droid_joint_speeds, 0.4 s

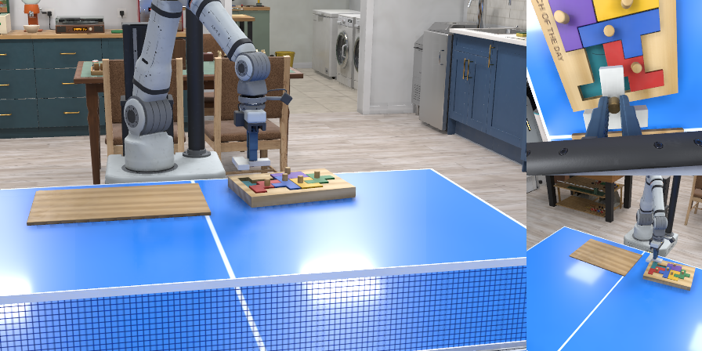R joints -35 14 115 0 51 -58, 421 254 125, 0 0 -100, 100 6 0, 13. Torso joints 405. Camera 2318 -30 581, -95 16 -26, 16 99 0

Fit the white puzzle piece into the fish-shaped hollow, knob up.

[-0.15, 0.10, 0.13, 0.00, -0.23, -0.09, 1.00, 0.000]
